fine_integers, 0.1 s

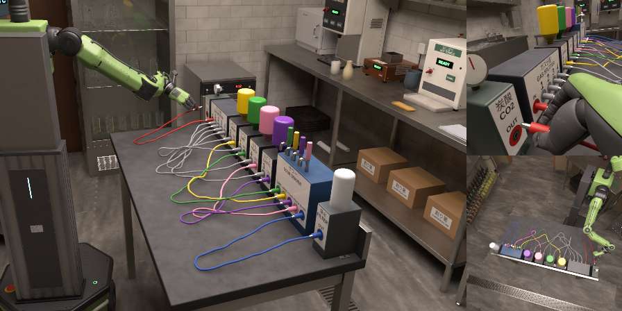R 302 -678 108, 12 -67 -73, -94 -31 13, 4, tips 16 33 124, 16 59 125, 7 45 63, -11 43 55. Base. Camera -1800 -502 845, 89 -16 -42, -16 -99 4
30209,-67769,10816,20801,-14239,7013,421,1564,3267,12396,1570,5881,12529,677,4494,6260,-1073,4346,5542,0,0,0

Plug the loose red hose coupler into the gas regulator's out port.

30215,-68465,9084,20755,-15442,5866,0,1562,4086,12179,1677,5114,12336,670,4464,6320,-1027,4284,5581,-6,0,0
